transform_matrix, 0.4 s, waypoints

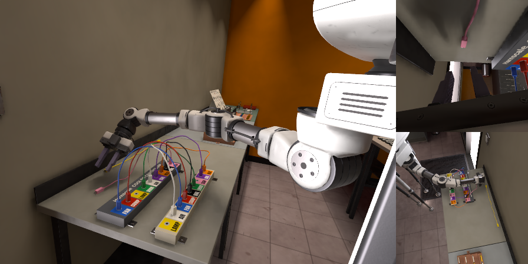R 851 248 95, -29 65 -70, -77 -59 -23, 32. Base. Camera 115 468 449, 71 -65 -27, -65 -75 8
matrix: 0.560 -0.774 -0.295 0.851 -0.473 -0.591 0.653 0.248 -0.680 -0.226 -0.698 0.095; gripper: 0.032
base: 0.000 0.000 0.000

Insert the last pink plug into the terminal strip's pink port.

matrix: 0.255 -0.930 -0.266 0.846 -0.640 -0.368 0.674 0.256 -0.725 -0.001 -0.689 0.047
